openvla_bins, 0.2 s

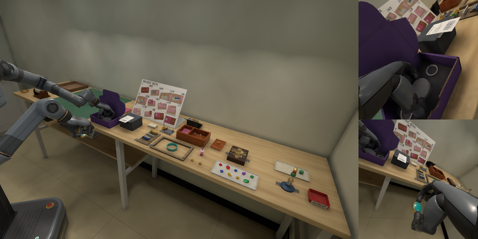R -486 85 922, -8 87 49, 81 -23 54, 12, tips 17 26 108, 25 64 109, 6 45 63, -14 43 57. L -542 -6 1350, -8 89 45, -82 20 -54, 31, tips 17 -14 112, 27 -79 113, 6 -45 63, -14 -43 56. Base. Camera 670, 7 -89 -45

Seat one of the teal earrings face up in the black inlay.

128 128 128 128 128 128 0 128 128 128 128 128 128 128 128 128 128 128 128 128 131 130 127 130 127 43 128 128 128 128 128 128 128 128 128 128 128 128 128 128 128
